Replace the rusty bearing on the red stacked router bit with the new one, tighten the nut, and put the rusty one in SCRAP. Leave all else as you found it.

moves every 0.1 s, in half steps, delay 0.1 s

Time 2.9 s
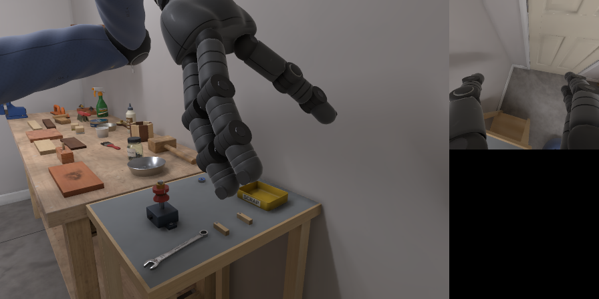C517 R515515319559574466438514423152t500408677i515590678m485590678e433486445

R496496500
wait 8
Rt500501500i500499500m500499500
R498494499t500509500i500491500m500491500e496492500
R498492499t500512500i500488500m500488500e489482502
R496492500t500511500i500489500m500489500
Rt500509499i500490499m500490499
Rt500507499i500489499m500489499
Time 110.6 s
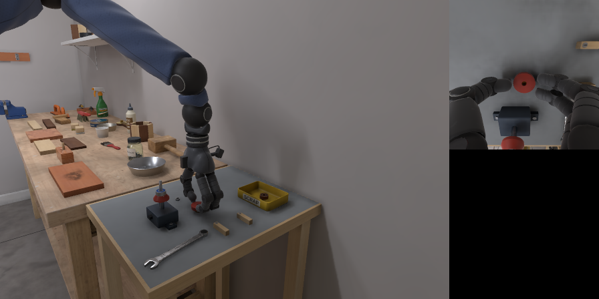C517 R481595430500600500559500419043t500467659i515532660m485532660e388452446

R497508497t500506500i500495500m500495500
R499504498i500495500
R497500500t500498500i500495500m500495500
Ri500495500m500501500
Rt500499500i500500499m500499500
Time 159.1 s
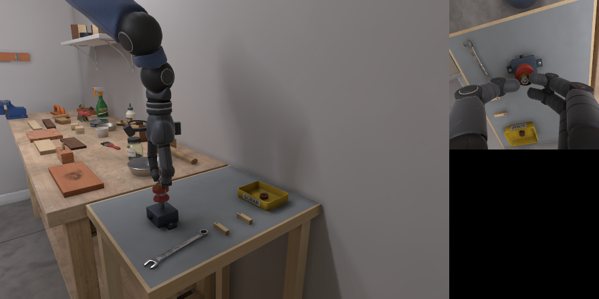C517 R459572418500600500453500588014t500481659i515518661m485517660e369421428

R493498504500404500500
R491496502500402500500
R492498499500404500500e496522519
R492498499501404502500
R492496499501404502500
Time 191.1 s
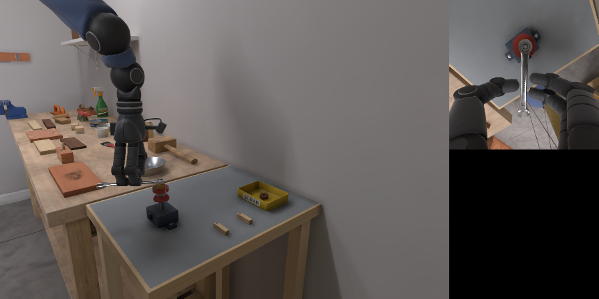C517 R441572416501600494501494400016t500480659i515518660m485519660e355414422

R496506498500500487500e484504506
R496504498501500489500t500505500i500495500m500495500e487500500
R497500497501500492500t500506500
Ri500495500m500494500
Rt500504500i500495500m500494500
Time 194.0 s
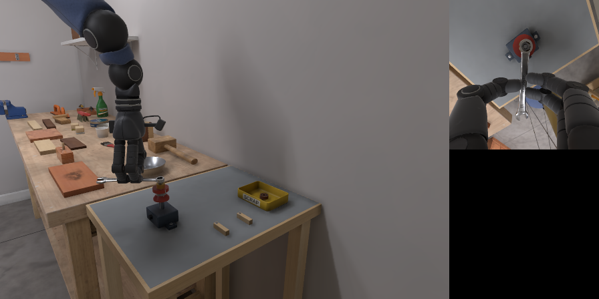C517 R441571416502600494501494400006t500484659i515512661m485512661e355411419

R497486500t500507496i500494496m500494496
R500478497m500493496
R507476489500494500500
R517480480500488500500
R534490469500478500500
R545502460500468500500e554508505
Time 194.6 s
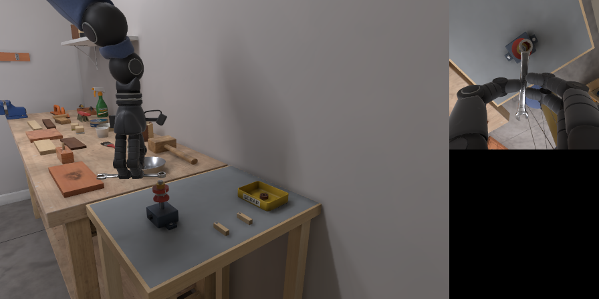C517 R444567414502600494506494400006t500484659i515512660m485512660e355409417

R551508455500464500500e562510505
R552510451500462500500e563514507
R552508451500462500500e563518507
R551508452500462500500e563518507
R550508450499462498500e564518504
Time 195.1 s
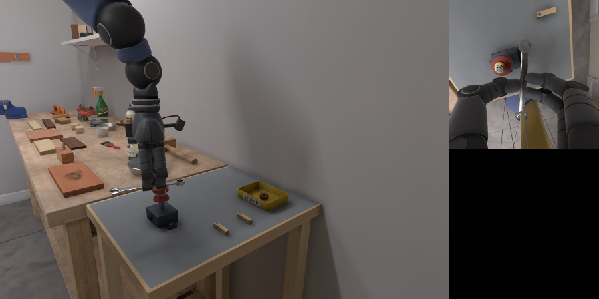C517 R458569403503600495538494408006t500484659i515512660m485512660e370411418

R550510450499462498500e565518503
R549512453499462498500e567522501
R548518457499464498500
R534540466500476500500
R520562478500488500500
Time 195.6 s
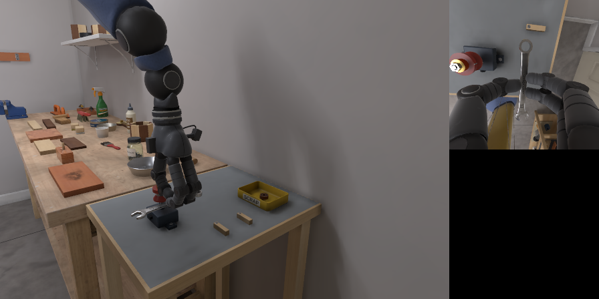C517 R473574391505600496568494427006t500484659i515512660m485512660e386416418

R507578489499494498500e564556527
R500580497e557556528
R496566498e548550523
R496548498t500505497i500495497m500495497
R496530498t500502499i500498499m500498499
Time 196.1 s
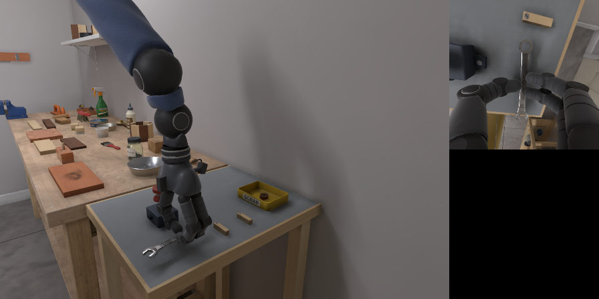C517 R476594388505600495573493432006t500484659i515512660m485512660e401428424

R496516498t500499500i500501500m500501500
Rt500498500i500502500m500502500
Rt500496500i500504500m500504500
Rt500494500i500507500m500507500
Rt500494500i500508500m500508500
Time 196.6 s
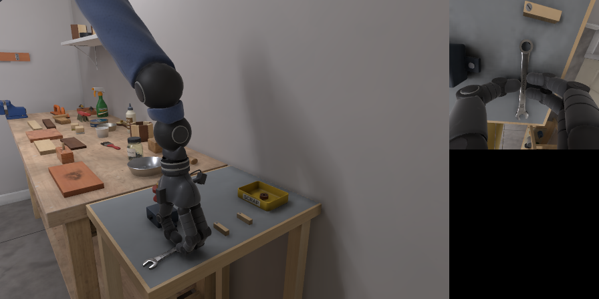C517 R476599388505600495573493432009t500482659i515514660m485514660e404432426

hold
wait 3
Rt500501500
hold
Rt500499500i500502500m500502500
R499486498
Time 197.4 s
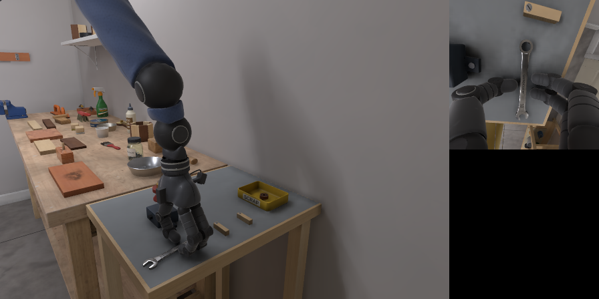C517 R476599388505600495573493432022t500477659i515522660m485522661e404432426

R500470500502500499500t500496500i500503500m500503500
R504454502503500495500t500495500i500505500m500505500
R510442505505500490500e476464481
R519428510511500483500e467454473
R530420514516498473500e457454474
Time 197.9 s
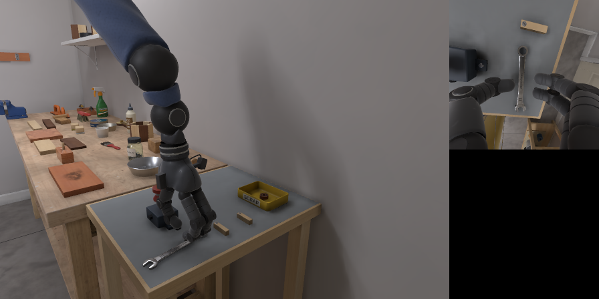C517 R478588389510599499572492431033t500472659i515527661m485527661e399426423

R534416516518498469500e454456473
R534414516518500469500e458458472
R535416517518500469500e462462474
R535416517518498469500e465466474
R535418517517498470500e469472476
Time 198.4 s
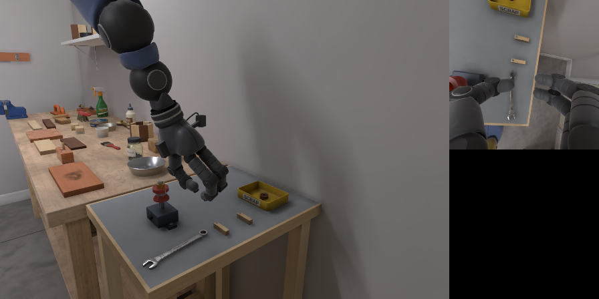C517 R488566394537591516569484430034t500471659i515528661m485528661e385412415

R533422514518498472500e475476479
R526434512515500474500e483482483
R519450510512500480500e490488488
R514464507507500486500
R507478502505500493500
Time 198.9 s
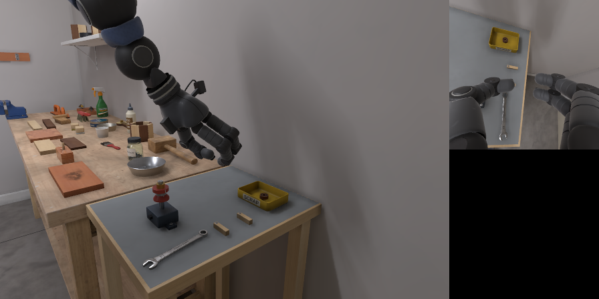C517 R497548398556578528566479428034t500471659i515528661m485528661e377405409

hold
R499494498
R497496500500500497500
hold
R496498498
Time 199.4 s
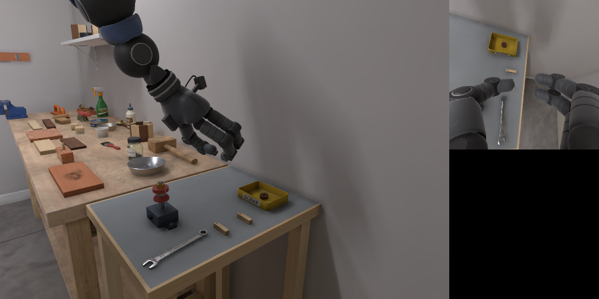C517 R498546399558576529565478428034t500471659i515528661m485528661e376405408

hold
hold
hold
hold
hold
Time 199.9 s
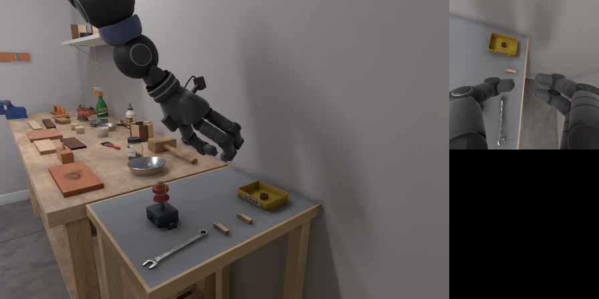C517 R498547399558576529565478428034t500471659i515528661m485528661e376405408

hold
hold
hold
hold
hold
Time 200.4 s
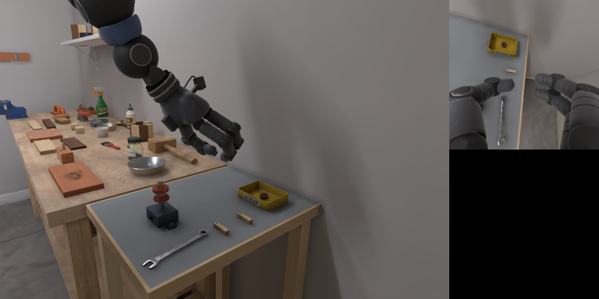C517 R498547399558576529565478428034t500471659i515528661m485528661e376405408

done
